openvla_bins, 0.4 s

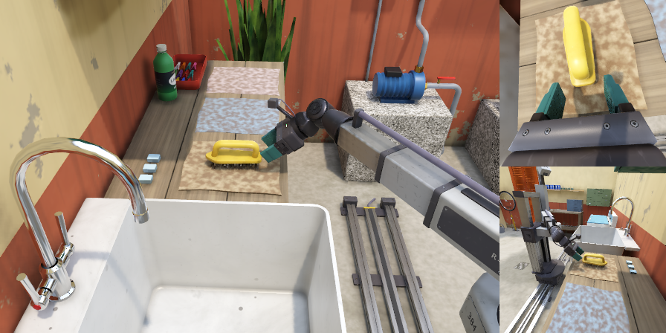R 52 -53 1219, -77 48 43, 7 -60 80, 65. Base. Camera 1559, 0 -80 -60

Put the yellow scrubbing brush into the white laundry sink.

103 126 129 128 126 127 141 128 128 128
